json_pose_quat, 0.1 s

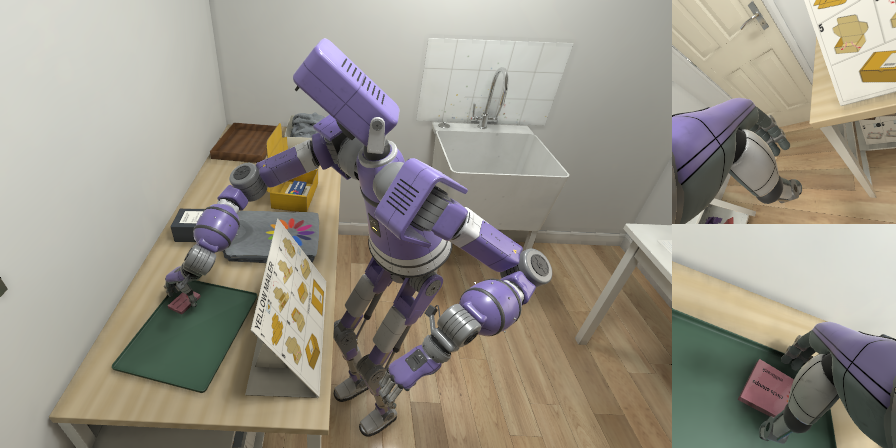R 597 -231 830, 0 0 -100, 49 -87 0, 77, tips 15 0 124, 21 93 125, 4 93 125, -13 94 122. L 251 401 924, 9 0 -100, -99 9 -9, 41, tips 15 -19 124, 21 -75 125, 4 -75 125, -12 -75 122. Base. Camera 665 766 1796, -43 -68 -60, -86 52 3
{"right": {"position": [0.597, -0.231, 0.830], "rotation": [0.000, -0.967, -0.254, -0.001], "gripper": 0.077, "thumb": [0.015, 0.000, 0.124], "index": [0.021, 0.093, 0.125], "middle": [0.004, 0.093, 0.125], "ring": [-0.013, 0.094, 0.122]}, "left": {"position": [0.251, 0.401, 0.924], "rotation": [0.030, -0.674, 0.737, -0.031], "gripper": 0.041, "thumb": [0.015, -0.019, 0.124], "index": [0.021, -0.075, 0.125], "middle": [0.004, -0.075, 0.125], "ring": [-0.012, -0.075, 0.122]}, "base": [0.000, 0.000, 0.000]}

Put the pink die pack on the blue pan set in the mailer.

{"right": {"position": [0.597, -0.231, 0.816], "rotation": [-0.001, -0.967, -0.256, -0.002], "middle": [0.004, 0.092, 0.125], "ring": [-0.013, 0.093, 0.122]}, "left": {"position": [0.251, 0.401, 0.923], "rotation": [0.030, -0.674, 0.738, -0.030], "middle": [0.004, -0.074, 0.125], "ring": [-0.013, -0.076, 0.122]}}
